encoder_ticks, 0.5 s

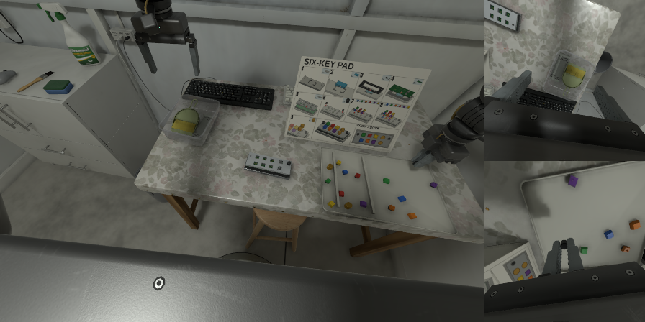R joints 102 58 -119 78 -72 10 21, 521 -545 86, 0 -1 -100, -100 2 0, 12. L joints 129 18 -127 80 -75 40 145, 588 234 325, 0 0 -100, 0 100 0, 110. Torso joints 668. Base. Camera 121 7 602, 56 5 -83, 10 -100 0
3206,2705,691,2932,1225,2159,2289,12,3514,2255,607,2959,1195,2501,3699,110,668,0,0,2048

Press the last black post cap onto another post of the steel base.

3180,2631,752,3112,1218,2105,2486,0,3512,2256,608,2961,1197,2498,3701,110,671,0,0,2048
